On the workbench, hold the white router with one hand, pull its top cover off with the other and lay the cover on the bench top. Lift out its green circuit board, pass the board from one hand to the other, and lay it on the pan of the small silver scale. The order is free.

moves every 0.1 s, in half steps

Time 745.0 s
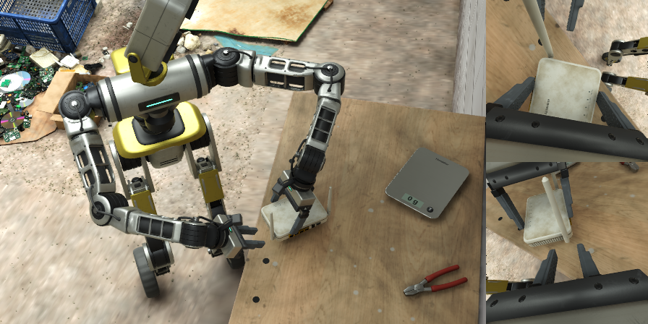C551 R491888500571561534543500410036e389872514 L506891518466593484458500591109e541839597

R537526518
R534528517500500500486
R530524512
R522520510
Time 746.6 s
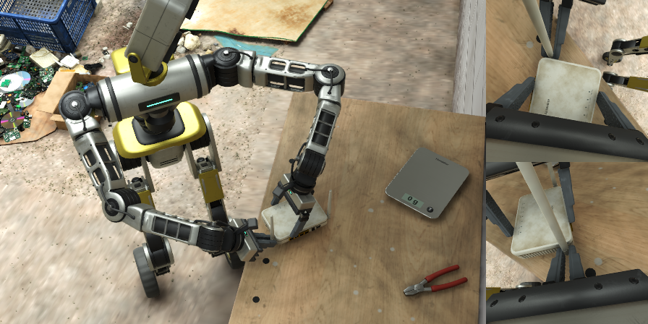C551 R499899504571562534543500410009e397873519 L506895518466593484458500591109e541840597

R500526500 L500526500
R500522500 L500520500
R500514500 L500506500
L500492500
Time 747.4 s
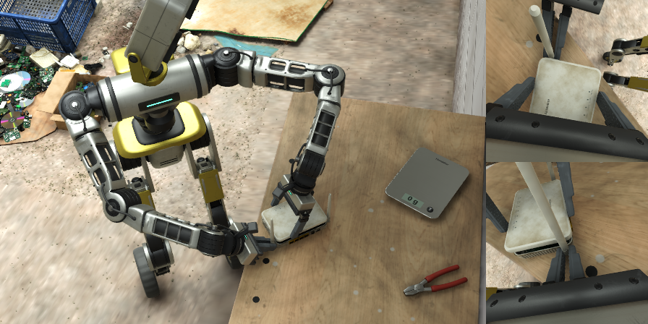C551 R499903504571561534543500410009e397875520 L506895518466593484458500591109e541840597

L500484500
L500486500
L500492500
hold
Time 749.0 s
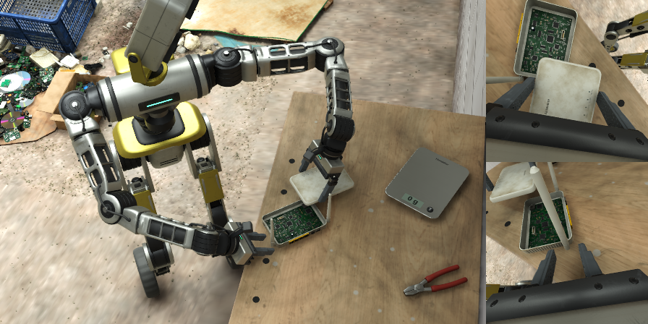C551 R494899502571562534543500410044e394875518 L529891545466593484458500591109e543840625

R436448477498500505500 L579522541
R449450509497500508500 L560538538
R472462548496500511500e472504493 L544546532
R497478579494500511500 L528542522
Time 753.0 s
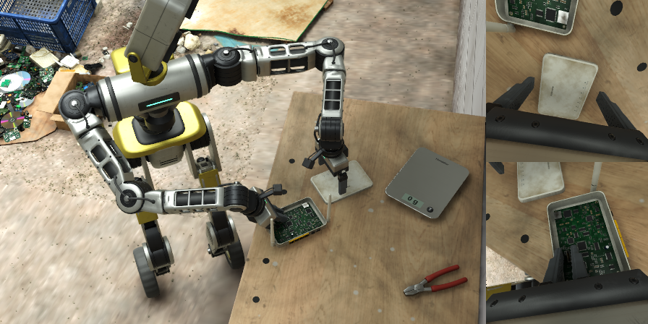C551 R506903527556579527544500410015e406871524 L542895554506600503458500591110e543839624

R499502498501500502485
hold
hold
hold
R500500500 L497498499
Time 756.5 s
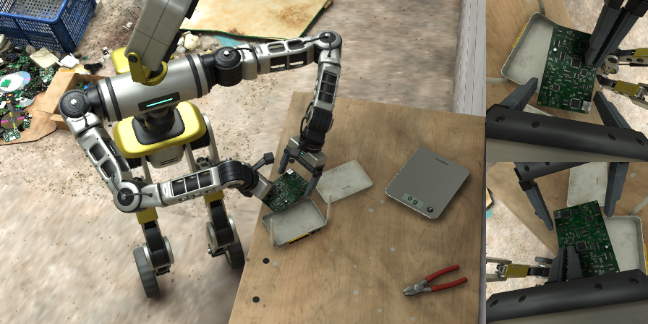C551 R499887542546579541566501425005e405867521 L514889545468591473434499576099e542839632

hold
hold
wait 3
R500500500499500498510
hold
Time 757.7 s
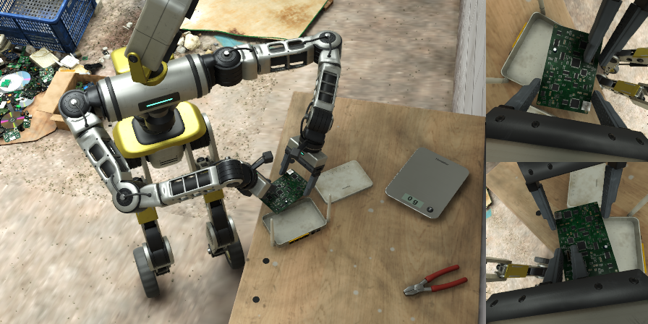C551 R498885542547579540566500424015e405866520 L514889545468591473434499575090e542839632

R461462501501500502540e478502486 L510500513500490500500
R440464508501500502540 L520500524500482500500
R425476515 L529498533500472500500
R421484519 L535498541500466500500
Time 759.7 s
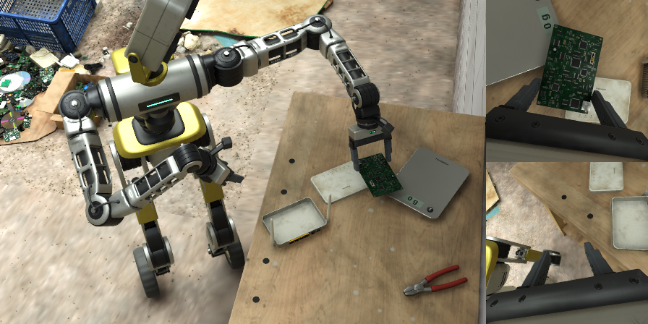C551 R472876547546579540566500424060e387871513 L574891562514591461407499464090e536838648

L575502500502464499500
L575502500500464500500
L577502499499466498500
L576502502501466497500
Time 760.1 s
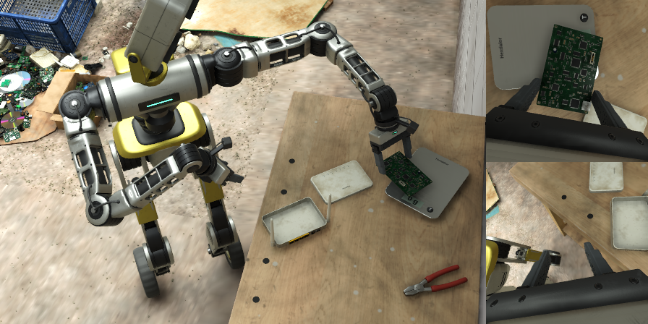C551 R472876547546579540566500424060e387871513 L591892562523591467420499440090e539839641

L576504502502464499500
L567506502500468500500
L553512500500474500500
L535520499501484497500
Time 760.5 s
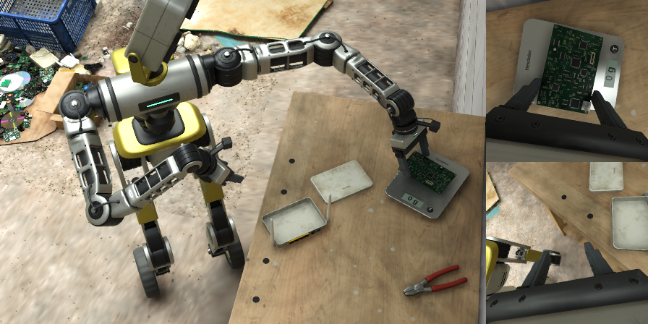C551 R472876547546579540566500424060e387871513 L606893562530592474436499423090e542840631

L518528500501492497500
L507528501
L503526501500498500500
L500518500
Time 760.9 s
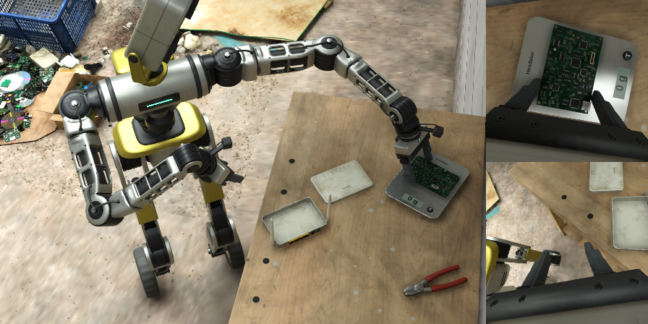C551 R472876547546579540566500424060e387871513 L608899562532591476439500421090e542841629

hold
L498502501500500500520
hold
hold
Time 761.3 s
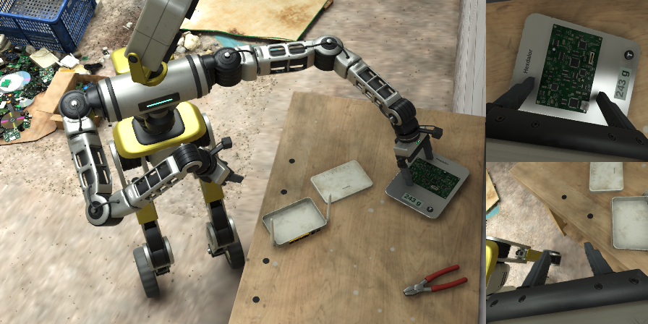C551 R472876547546579540566500425060e387871513 L608900562532591475440500420110e542841629

R500500500
L501492502
L501478502
L486460504
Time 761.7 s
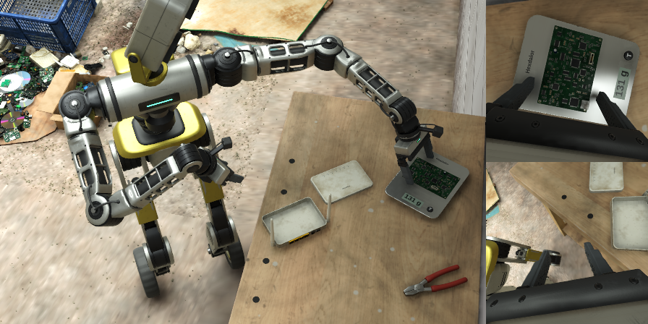C551 R472876547546579540566501425060e387871513 L608898562532591476440500420110e542841629

L464448512
L446446521
L436454523
L443466520
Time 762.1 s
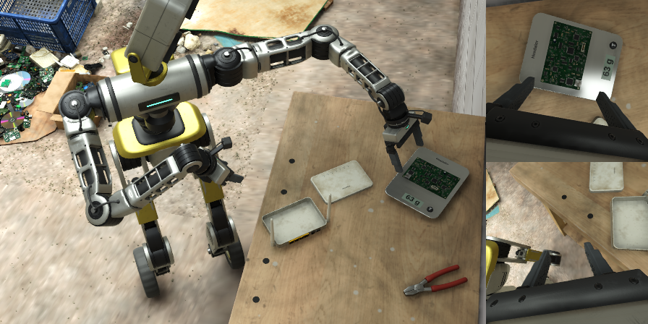C551 R472876547546579541566501425060e387871513 L598887566533591475440500420110e539839639

L460478514
Re500498500 L477490508e494506516
L490496502
hold
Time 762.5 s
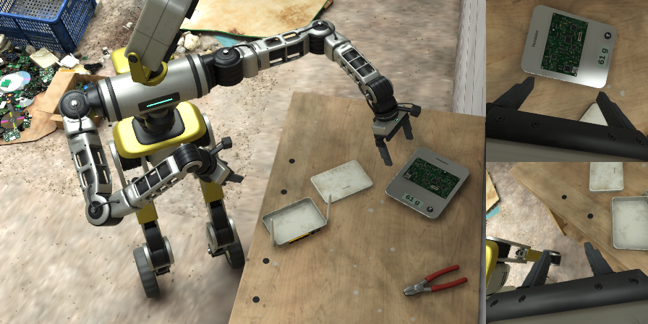C551 R472876547546579540566501425060e387871513 L592884568533591475440500420110e538839644

hold
hold
hold
hold
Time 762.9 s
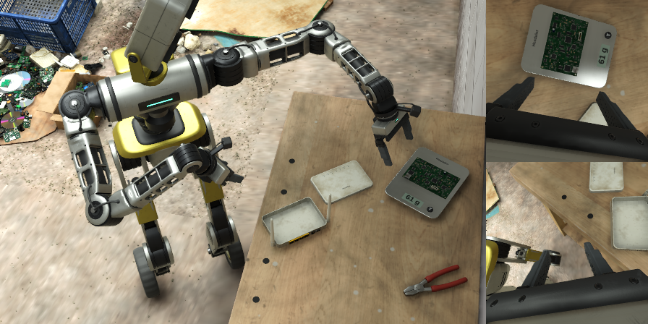C551 R472876547546579540566500425060e387871513 L592884568532591476440500420110e538839644

hold
hold
hold
hold
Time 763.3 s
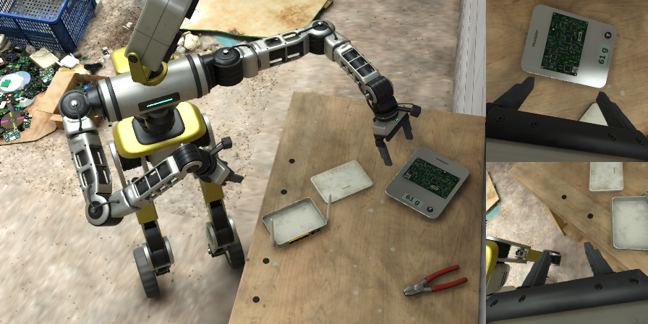C551 R472876547546579540566500425060e387871513 L592884568532591476440500420110e538839644

done
